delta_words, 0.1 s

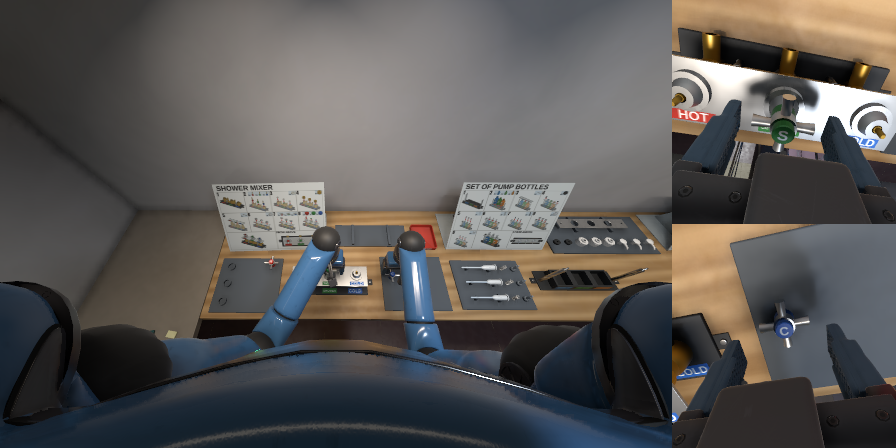R 223 812 313, 0 100 0, 100 0 -1, 78. L -25 759 295, 0 100 0, 100 0 -1, 78. Base. Head 0 57. Camera 890, 0 84 54, 100 0 0

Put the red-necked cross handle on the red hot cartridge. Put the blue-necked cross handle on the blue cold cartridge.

R right 0 L left 2 up 17 tipaway 0 B500500500
